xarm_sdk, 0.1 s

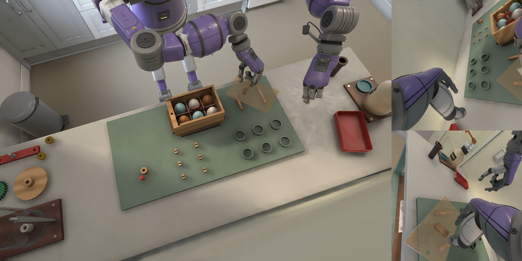R 452 223 93, 21 -23 -95, 74 68 -1, 17, tips 15 24 125, 15 69 126, 6 44 74, -10 40 66. L 617 362 177, 24 20 -95, -64 76 0, 25, tips 16 -19 124, 15 -74 125, 6 -43 74, -10 -40 66. Base. Camera 888 -88 825, -38 8 -92, 30 95 -4
right.set_servo_cartesian([452.5, 223.3, 92.7, -179.6, 18.1, 132.8])
right.set_gripper_position(151)
right.move_thumb(14.9, 24.2, 124.6)
right.move_index(15.2, 68.7, 125.6)
right.move_middle(6.2, 44.0, 74.2)
right.move_ring(-10.0, 40.3, 66.0)
left.set_servo_cartesian([616.9, 362.4, 177.3, -179.9, 18.2, -139.8])
left.set_gripper_position(219)
left.move_thumb(15.6, -19.2, 124.1)
left.move_index(15.2, -74.4, 125.5)
left.move_middle(6.4, -43.4, 74.3)
left.move_ring(-9.8, -40.2, 66.0)
base.move(0.0, 0.0, 0.0)

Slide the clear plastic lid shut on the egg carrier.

right.set_servo_cartesian([449.5, 232.4, 75.7, -180.0, 18.1, 132.6])
right.set_gripper_position(154)
right.move_thumb(15.0, 23.7, 124.6)
right.move_index(15.0, 69.0, 125.6)
right.move_middle(6.1, 43.8, 74.3)
right.move_ring(-10.0, 40.3, 66.1)
left.set_servo_cartesian([616.8, 362.2, 177.1, -179.9, 18.2, -139.8])
left.set_gripper_position(220)
left.move_thumb(15.5, -19.3, 124.1)
left.move_index(15.2, -73.7, 125.5)
left.move_middle(6.3, -43.9, 74.3)
left.move_ring(-9.8, -40.2, 66.1)
